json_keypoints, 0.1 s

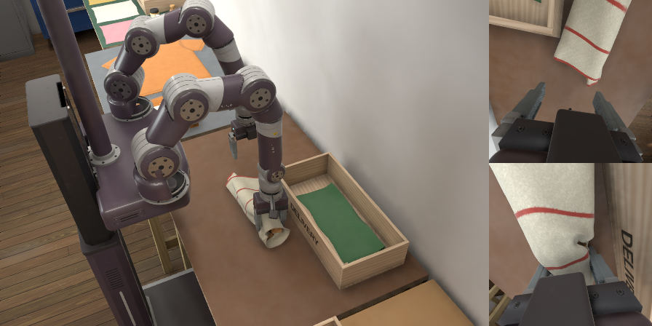R 339 -197 841, -5 -1 -100, 99 -16 -5, 65. L 381 53 933, 0 0 -100, -100 1 0, 94. Base. Camera -31 -1057 1923, 25 71 -66, 92 -38 -6
{"right": {"points": [345.5, -196.6, 960.6, 297.6, -190.4, 842.8, 381.3, -204.2, 838.7]}, "left": {"points": [381.0, 53.3, 1053.1, 324.1, 53.8, 933.1, 438.1, 52.7, 933.1]}, "base": [0.0, 0.0, 0.000]}

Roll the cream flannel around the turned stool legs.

{"right": {"points": [353.3, -198.1, 963.8, 308.3, -192.0, 845.3, 390.1, -205.5, 842.6]}, "left": {"points": [386.5, 52.7, 1056.4, 329.2, 53.4, 936.5, 443.1, 52.2, 936.2]}, "base": [-0.3, 0.1, 0.000]}
